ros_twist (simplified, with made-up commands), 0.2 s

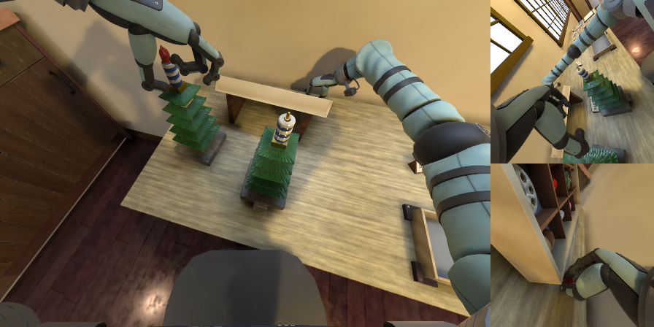R 713 -254 15, 0 0 -100, 59 81 0, 9, tips 13 28 104, 18 49 105, 3 51 105. L 420 81 294, 1 0 -100, -24 97 0, 30, tips 12 -10 91, 13 -69 91, 6 -37 62. Base. Head 0 46. Camera 218 0 452, 46 0 -89, 0 -100 0

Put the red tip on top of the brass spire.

right_twist: {linear: {x: -0.003, y: 0.004, z: 0.071}, angular: {x: 0.00, y: 0.00, z: 0.00}}
right_gripper: {position: 0.000}
right_thumb: {thumb_x: 0.000, thumb_y: 0.000, thumb_z: 0.000}
right_index: {index_x: 0.000, index_y: 0.000, index_z: 0.000}
right_middle: {middle_x: 0.000, middle_y: 0.000, middle_z: 0.000}
left_twist: {linear: {x: 0.000, y: 0.000, z: 0.000}, angular: {x: 0.00, y: 0.00, z: 0.00}}
left_gripper: {position: 0.030}
left_thumb: {thumb_x: 0.000, thumb_y: 0.000, thumb_z: 0.000}
left_index: {index_x: 0.000, index_y: 0.000, index_z: 0.000}
left_middle: {middle_x: 0.000, middle_y: 0.000, middle_z: 0.000}
cmd_vel: {linear: {x: 0.000, y: 0.000}, angular: {z: 0.00}}
head: {pan: 0.00, tilt: 0.00}
